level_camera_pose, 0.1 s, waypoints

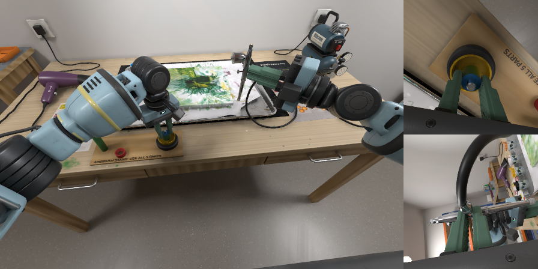R 125 215 382, -85 -2 52, -2 100 0, 8. L -122 424 373, 0 100 0, -82 0 -57, 24. Base. Head -6 49. Camera 1241, 0 76 65, 100 0 0
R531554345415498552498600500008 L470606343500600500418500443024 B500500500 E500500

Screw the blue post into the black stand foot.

R531554345415499552498600499000 L469607343500600500404500529000
